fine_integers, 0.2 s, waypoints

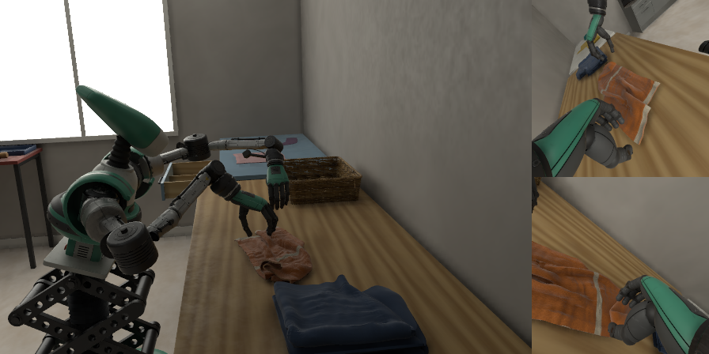R 545 -215 896, 10 0 -99, 99 -3 10, 40, tips 15 19 124, 21 74 125, 4 75 125, -13 75 121, -27 77 109. L 617 114 873, 0 0 -100, 4 100 0, 39, tips 15 -20 124, 21 -74 125, 4 -74 125, -12 -75 122, -28 -77 109. Base. Camera 475 -1582 1393, 7 97 -24, 100 -8 -4
54513,-21494,89601,22045,21358,1158,4050,1467,1881,12434,2110,7391,12517,409,7470,12507,-1275,7502,12140,-2746,7666,10940,61747,11440,87287,-563,-31389,-44,3928,1523,-1971,12400,2075,-7410,12516,423,-7387,12511,-1228,-7508,12155,-2758,-7737,10929,0,0,0

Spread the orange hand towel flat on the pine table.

53656,-16226,89515,23245,20454,712,4095,1454,1893,12434,2052,7350,12499,397,7489,12502,-1259,7518,12112,-2716,7641,10877,61772,10915,86864,-437,-31392,-47,3948,1538,-1959,12400,2076,-7333,12515,419,-7387,12513,-1231,-7492,12153,-2762,-7719,10930,0,-6,-2
